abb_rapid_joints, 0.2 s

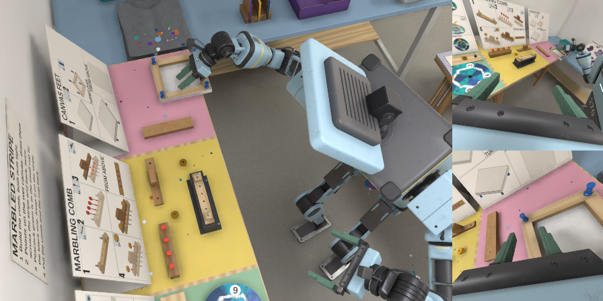R joints 0 45 63 119 -116 72 13, 382 -635 70, 77 -18 -61, -37 -91 -21, 48. L joints 77 50 -7 128 -75 77 1, 432 176 256, 30 -86 -41, -92 -38 13, 110. Torso joints 349. Base. Camera 817 310 1321, -28 -42 -86, -83 56 0
T_ROB_R: MoveAbsJ [0.5,44.7,62.8,119.0,-116.3,71.9,13.3], vmax, fine, tool0;
T_ROB_R: g_MoveTo 48.1;
T_ROB_L: MoveAbsJ [76.5,49.8,-6.8,128.5,-75.3,76.6,1.1], vmax, fine, tool0;
T_ROB_L: g_MoveTo 110.0;
Set_torso [349.0];
Set_base [0.0,0.0,0.0];

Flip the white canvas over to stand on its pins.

T_ROB_R: MoveAbsJ [1.6,40.4,67.4,117.6,-111.1,71.5,13.2], vmax, fine, tool0;
Set_base [0.0,-0.1,0.0];
